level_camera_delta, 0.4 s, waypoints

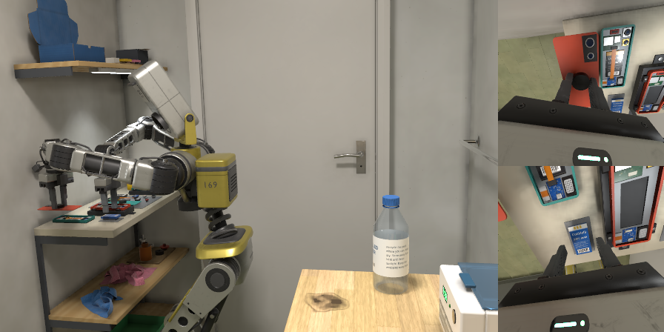R -546 430 1765, 0 100 0, 22 0 98, 56. L -710 395 1699, 0 100 0, 54 0 84, 30. Base. Camera 481, -1 16 99, 100 4 0

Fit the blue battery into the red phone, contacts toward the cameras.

R500523500500499500500 L500500500500500500490 B500500500
